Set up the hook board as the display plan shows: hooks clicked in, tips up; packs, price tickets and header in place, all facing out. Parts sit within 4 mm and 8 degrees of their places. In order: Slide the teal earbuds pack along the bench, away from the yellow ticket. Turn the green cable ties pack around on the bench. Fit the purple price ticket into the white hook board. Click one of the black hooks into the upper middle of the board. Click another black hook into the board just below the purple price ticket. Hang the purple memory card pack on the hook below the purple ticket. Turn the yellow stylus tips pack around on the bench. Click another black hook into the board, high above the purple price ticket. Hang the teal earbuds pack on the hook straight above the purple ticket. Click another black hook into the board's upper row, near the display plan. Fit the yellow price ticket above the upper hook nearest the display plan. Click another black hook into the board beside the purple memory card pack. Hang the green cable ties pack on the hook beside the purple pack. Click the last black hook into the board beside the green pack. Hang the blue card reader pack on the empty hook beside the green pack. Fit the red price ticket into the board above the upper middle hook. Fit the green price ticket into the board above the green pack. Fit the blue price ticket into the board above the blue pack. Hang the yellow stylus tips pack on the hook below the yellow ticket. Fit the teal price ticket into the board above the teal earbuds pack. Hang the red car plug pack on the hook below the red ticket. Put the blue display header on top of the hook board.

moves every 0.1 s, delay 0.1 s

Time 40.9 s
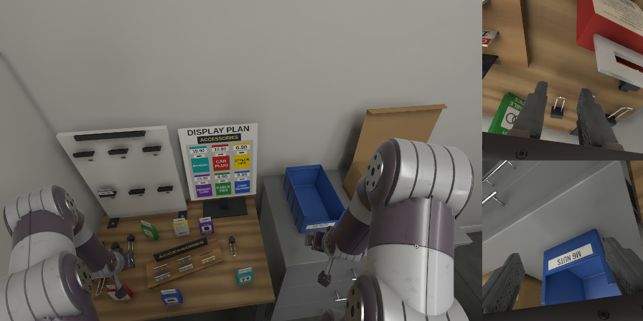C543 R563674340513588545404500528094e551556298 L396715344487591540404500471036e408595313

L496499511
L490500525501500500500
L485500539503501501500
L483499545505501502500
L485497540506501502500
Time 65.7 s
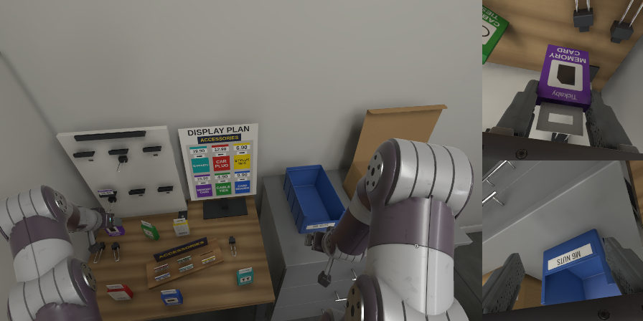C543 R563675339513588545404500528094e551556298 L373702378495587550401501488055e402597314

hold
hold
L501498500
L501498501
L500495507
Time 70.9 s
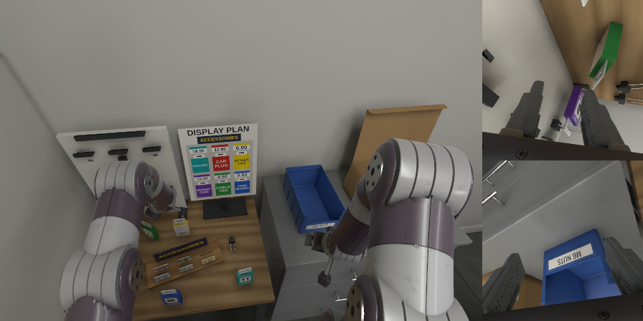C543 R563675339513588545404500528094e551556298 L415693387453580538470525408044e443589326

L540509498492480490500
L544508496489479490500
L547507494487478491500
L544506493487481492500
L533503494489486493500
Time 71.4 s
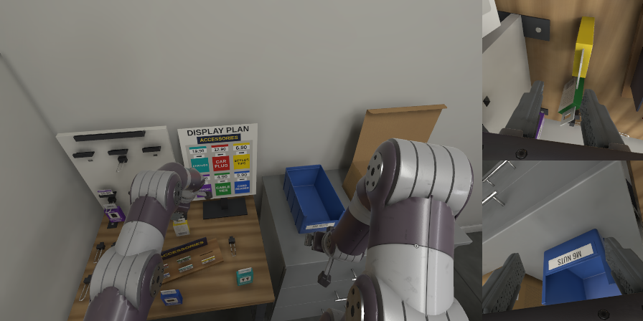C543 R563675339513588545404500528094e550556298 L437698386459591506508510401044e454599329

L519501495493491495500
L507500496497496498500
hold
L499499499500500500500
hold
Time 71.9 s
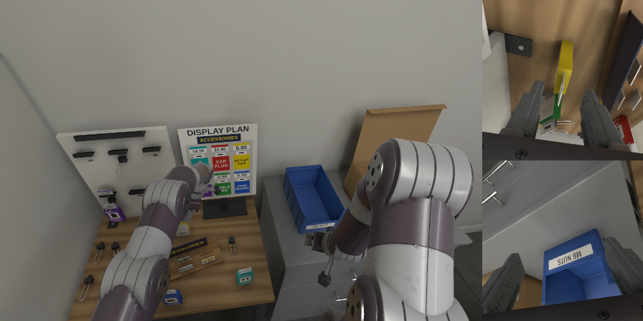C543 R563675339513588545404500528094e551556298 L445698385464593494519501402044e458608331

hold
L494509498
L490519497
L488525497499500500500
L489524497499500500497
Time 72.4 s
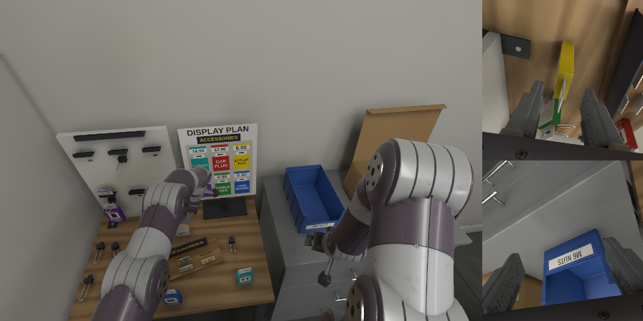C543 R563675339513588545404500528094e550556298 L442704384464593493519500402044e457611331

L491521497
L494515498501500500497
L496510498
L497505499501500500497
hold
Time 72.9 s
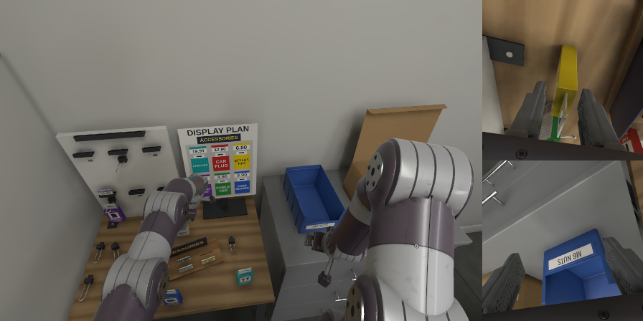C543 R563675339513588545404500528094e551556298 L439713384463593493519500402036e455619331

L499500499500500500497
hold
L500499499500500500497
L500498499
L500499499500500500497
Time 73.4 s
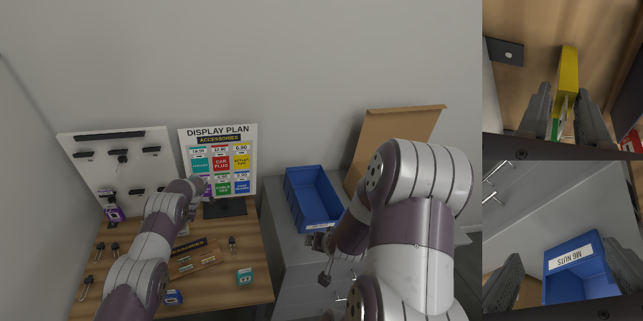C543 R563675339513588545404500528094e551556298 L439713384463593493519500402030e455620331

hold
L499499499500500500497
hold
L500499499501500500497
L500499498
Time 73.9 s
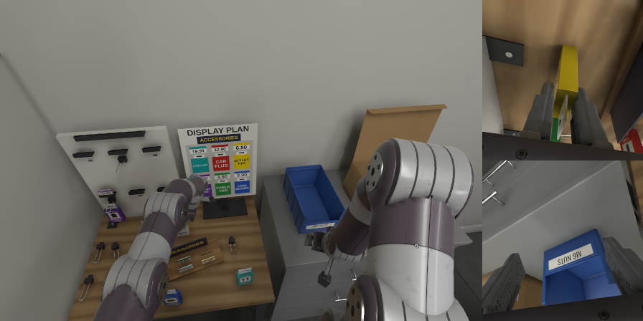C543 R563675339513588545404500528094e551556298 L439713384463593493519500402021e455620331

L500499498500500500497
hold
L499499499
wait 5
L499499499
hold
hold
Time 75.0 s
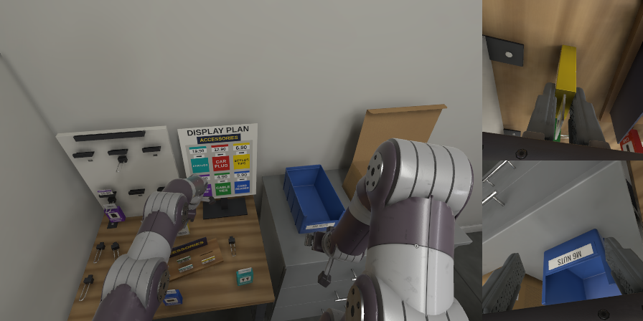C543 R563675339513588545404500528094e551556298 L438713384463593493519500402019e454620331

hold
L499491499502504501500
L498483501505510502500
L497482503509521503500
L496486504512530504500
L498489504512533504500
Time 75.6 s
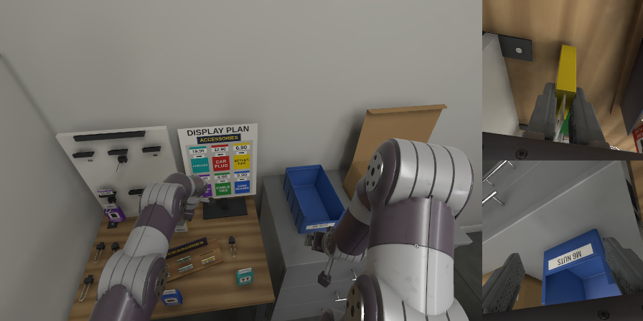C543 R563675339513588545404500528094e551556298 L437708385460592505503507400019e455609331

L500491503510533504500
L501495502506532505500
L501497501503532505500
L500498501500533506500
L500499500499534506500
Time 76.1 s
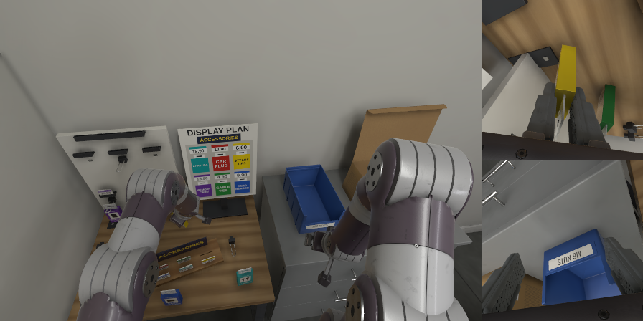C543 R563675339513588545404500528094e551556298 L437705387467585541447519417019e453596328

L500499499498535507500
L500499499498535507500
L500499499499535507500
L501500499499535507500
L501499498498534507500
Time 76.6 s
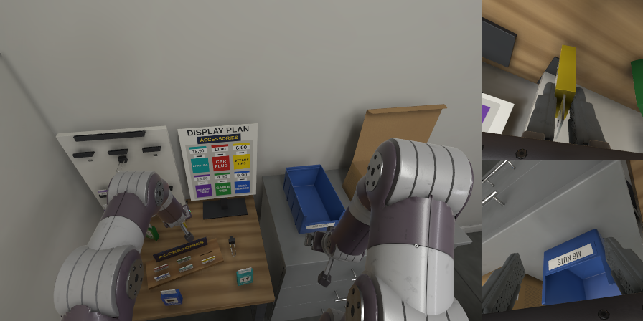C543 R563675339513588545404500528094e551556298 L437705387486584553407508464019e446595324

L501500498498534507500
L501500498498531506500
L502501497497528504500
L502502497496522503500
L502503496496518502500
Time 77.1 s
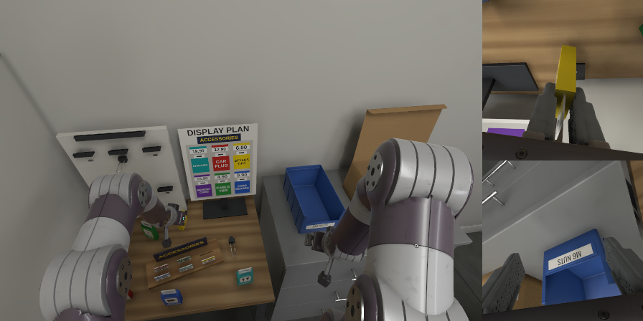C543 R563675339513588545404500528094e551556299 L438706386507585552402496519019e438595324

L501503496495514501500
L501503496494512500500
L500504496494511500500
L500505496494511501500
L500507496495510501500
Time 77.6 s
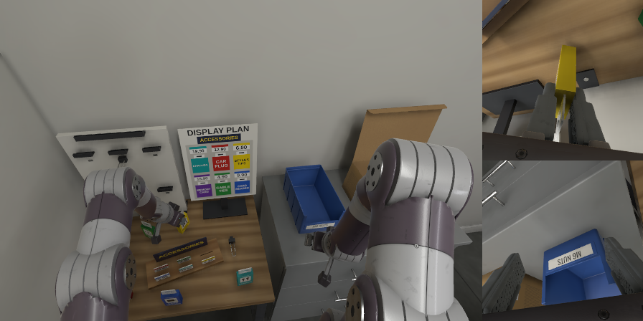C543 R563675339513588545404500528094e551556298 L438708385517590540410497544019e434596328

L500508496496508500500
L500509497497505500500
L500509498
L500506498
L500501499
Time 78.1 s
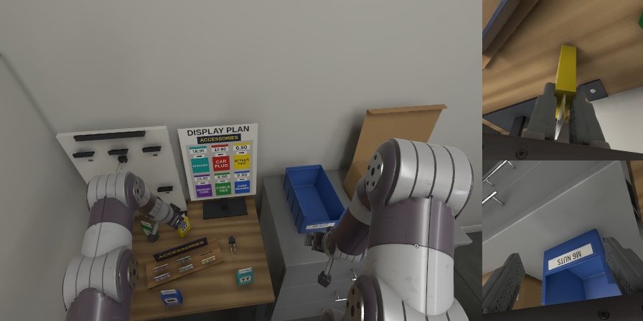C543 R563675339513588545404500528094e551556298 L438713383520593532416500554019e433601329

L500500499
hold
L500500499500500500525
hold
hold
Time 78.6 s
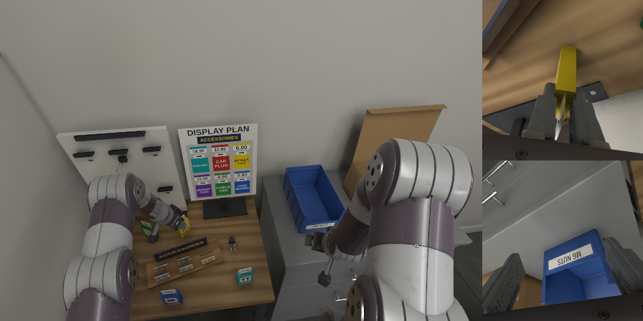C543 R563675339513588545404500528094e551556299 L438713384521593532416500554021e433601329

hold
L500497498
L498487495
L495476491500500500497
L490468488500499500500
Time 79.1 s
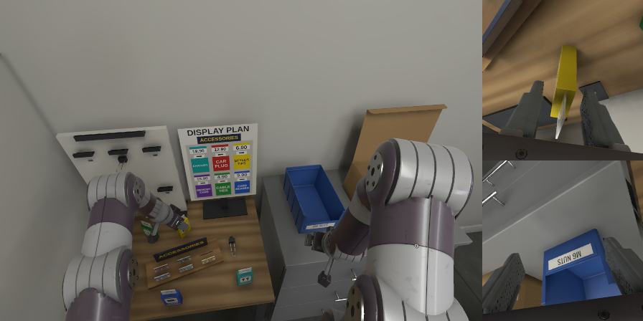C543 R563675339513588545404500528094e551556298 L438712383520593532416500554044e433599328

L485468485500496500500
L473475483501487499500
L461485480502479498500
L450497477503477498500
L444506476503479498500
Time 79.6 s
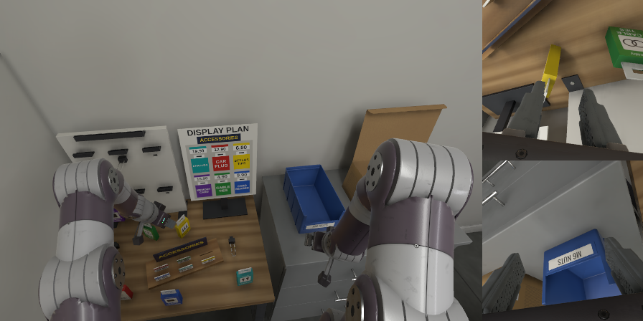C543 R563675339513588545404500528094e551556298 L426698376516592537408500539041e426585322

L442512475504482499500
L443514476504484500500
L443516477505485500500
L443517477506484500500
L443519478507483501500
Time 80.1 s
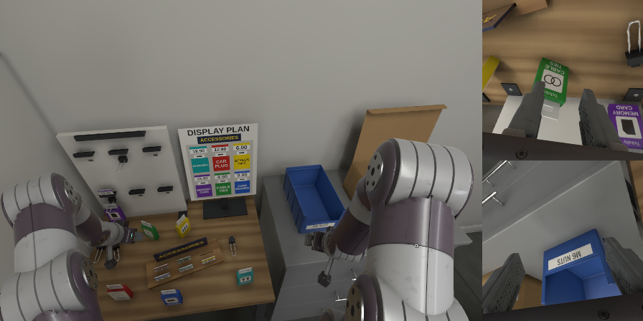C543 R563675340513588545404500528094e551556299 L397704364505588547400501508041e408590314

L444521478508482502500
L447522480509482502500
L452522482510483503500
L463518487508486503500
L475512491506490503500
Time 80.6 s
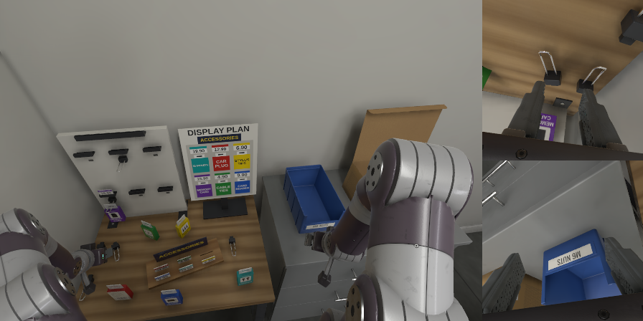C543 R563675340513588545404500528094e551556299 L369716353487580558403501478041e392604304

L488506496503494502500
hold
L501499500
hold
hold
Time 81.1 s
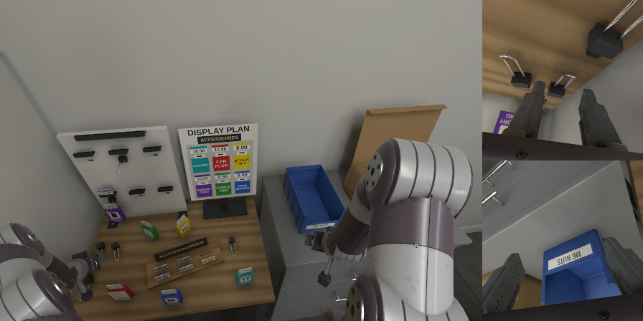C543 R563675340513588545404500528094e551556299 L361719351480577561405500468041e389609302

hold
L501499500
L502499501
hold
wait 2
L496505507501500500500
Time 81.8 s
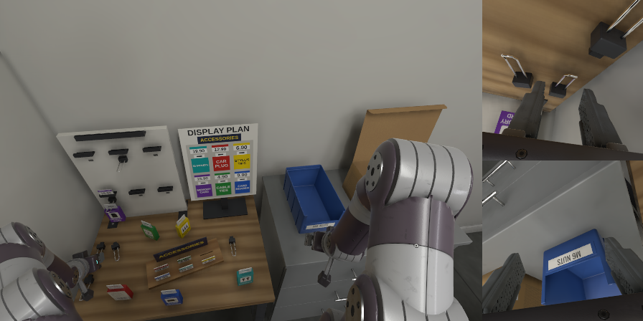C543 R563675340513588545404500528094e551556299 L362719351479577561405500468041e390609302

L492512516501499500500
L492515519
L493514517
L495510513
L497506508
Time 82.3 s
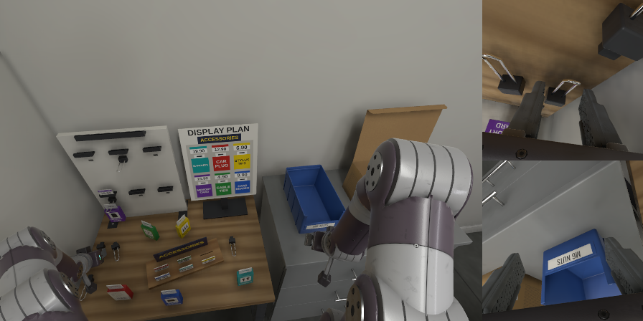C543 R563675340513588545404500528094e551556299 L358726359479577561405500468041e390618304

hold
hold
L501499500
L501499500500500500460
hold
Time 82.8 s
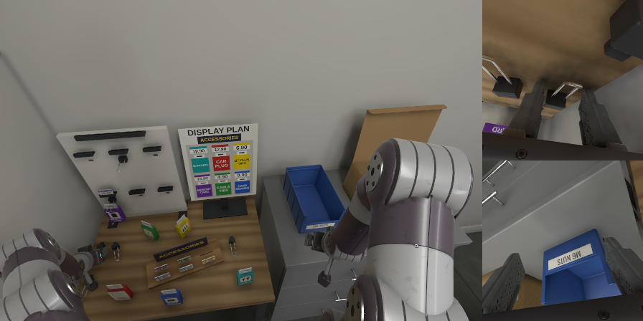C543 R563675340513588545404500528094e551556299 L358727361479576561405500467041e391620305

hold
hold
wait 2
L501486500
L502472502
L505458508500502500500
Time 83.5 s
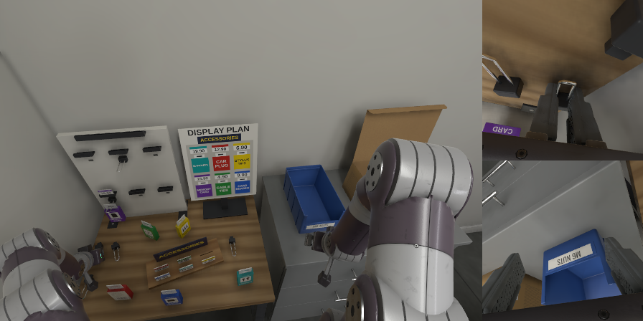C543 R563675340513588545404500528094e551556299 L358726361479576561405500467016e391619305

L509449514500504500500
L510443517500505500500
L510441518500505500500
L511440518501505500500
L511441518501505500500
